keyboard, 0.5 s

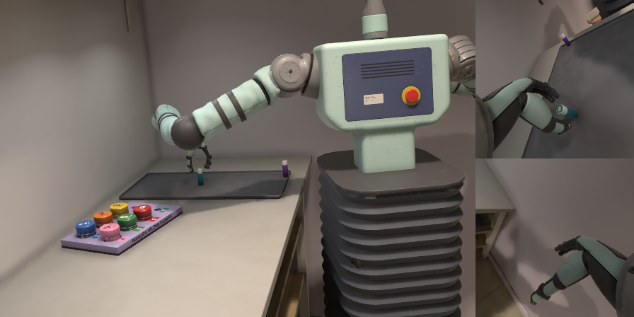R 471 380 1862, 0 100 0, -7 1 100, 81, tips 13 -10 103, 18 89 104, 3 90 105. L -164 479 1768, 0 100 -1, -79 -1 -61, 46, tips 13 -11 104, 20 -69 105, 6 -70 105. Base. Camera 544, -2 25 97, 100 8 0

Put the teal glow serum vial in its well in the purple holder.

L> a1 f26 x13 thumb 0 -5 0 index 0 5 -1 middle 0 6 -1
